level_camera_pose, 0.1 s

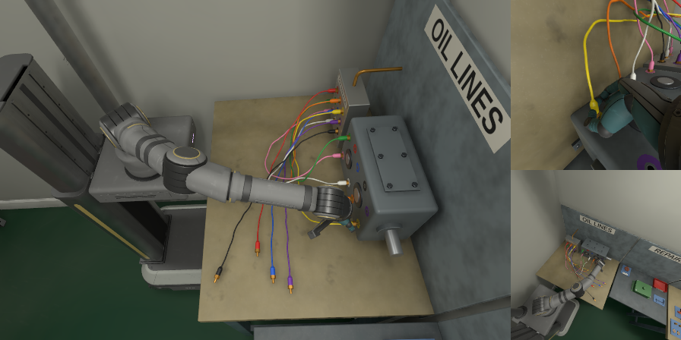R 211 765 299, 58 73 -36, -4 47 88, 3, tips 15 28 90, 15 49 92, 6 38 52. Base. Camera 810, -6 84 54, 100 7 0
R553691325558573464496547588003t500500500i500500500m500500500 B500500500

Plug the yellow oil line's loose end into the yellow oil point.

R553691325558573464496547588000t500511495i502489493
